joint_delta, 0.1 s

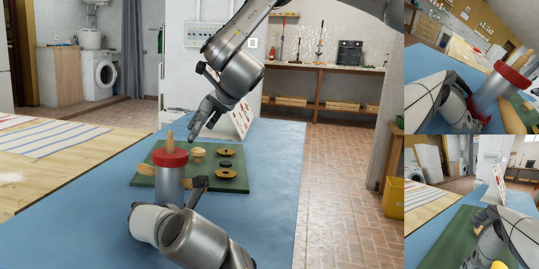R joints 104 68 -123 115 -128 72 -6, 600 -371 129, 51 9 -86, 13 -99 -3, 84, tips 10 1 134, 26 101 136, 7 101 135, -11 44 71. L joints 31 24 -62 97 1 -23 117, 592 -121 26, -3 -92 -39, -100 2 4, 42, tips 12 -11 134, 16 -89 136, 7 -48 67, -11 -47 60. Torso joints 780. Base. Camera 395 511 381, 19 -94 -27, -98 -21 4

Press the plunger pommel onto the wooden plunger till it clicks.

R453592490548333435504501t500500500i500500500r500500499 L500499500499500499500485t501479498i502521497m500500500r500501500 B500500500
